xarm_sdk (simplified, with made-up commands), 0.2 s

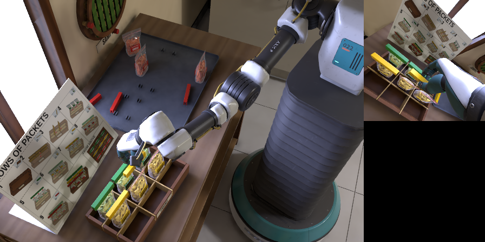R 651 -368 1000, 0 14 -99, 24 -96 -14, 8, tips 17 37 125, 22 61 124, 4 59 122, -10 40 66, -22 39 60. Base. Camera 1026 101 2044, -46 -35 -82, -61 79 0
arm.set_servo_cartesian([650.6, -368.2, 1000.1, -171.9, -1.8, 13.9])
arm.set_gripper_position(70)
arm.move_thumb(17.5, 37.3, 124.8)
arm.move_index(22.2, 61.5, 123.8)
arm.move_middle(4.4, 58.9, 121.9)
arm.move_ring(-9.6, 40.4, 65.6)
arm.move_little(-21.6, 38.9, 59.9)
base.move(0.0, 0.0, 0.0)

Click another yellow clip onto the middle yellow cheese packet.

arm.set_servo_cartesian([662.3, -355.1, 1002.0, -171.9, -1.8, 15.4])
arm.set_gripper_position(0)
arm.move_thumb(18.2, 63.8, 113.8)
arm.move_index(21.6, 49.1, 119.5)
arm.move_middle(4.9, 46.7, 114.9)
arm.move_little(-21.4, 38.9, 60.0)
